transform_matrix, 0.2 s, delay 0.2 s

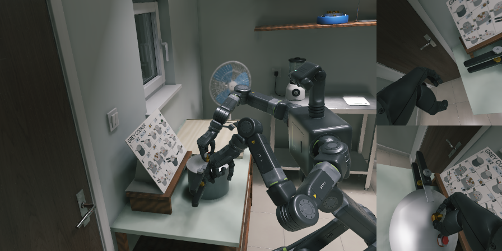R 488 -121 182, 0 0 -100, 86 50 -1, 7, tips 14 31 124, 17 64 125, 7 44 64, -10 41 57, -22 41 52. L 460 261 303, -1 0 -100, -100 -3 1, 44, tips 15 -17 124, 24 -76 125, 6 -77 126, -10 -41 66, -21 -39 60. Base. Camera 546 1216 911, 2 -93 -38, -100 1 -7
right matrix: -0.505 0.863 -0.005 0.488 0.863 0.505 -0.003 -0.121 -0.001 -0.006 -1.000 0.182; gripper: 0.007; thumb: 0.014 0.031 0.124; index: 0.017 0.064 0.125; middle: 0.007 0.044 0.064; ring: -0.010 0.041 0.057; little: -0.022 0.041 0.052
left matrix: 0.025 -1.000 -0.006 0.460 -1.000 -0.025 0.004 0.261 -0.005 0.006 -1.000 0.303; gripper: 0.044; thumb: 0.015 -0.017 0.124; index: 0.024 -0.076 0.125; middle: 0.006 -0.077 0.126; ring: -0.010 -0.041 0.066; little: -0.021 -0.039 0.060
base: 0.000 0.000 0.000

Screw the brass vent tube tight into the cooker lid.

right matrix: 0.312 0.950 -0.009 0.490 0.950 -0.312 0.003 -0.122 0.000 -0.009 -1.000 0.182; gripper: 0.000; thumb: 0.018 0.047 0.119; index: 0.018 0.048 0.120; middle: 0.007 0.044 0.063; ring: -0.010 0.043 0.056; little: -0.022 0.042 0.051
left matrix: 0.025 -1.000 -0.005 0.460 -1.000 -0.025 0.005 0.261 -0.005 0.005 -1.000 0.304; thumb: 0.015 -0.018 0.124; middle: 0.006 -0.076 0.126; little: -0.022 -0.039 0.060
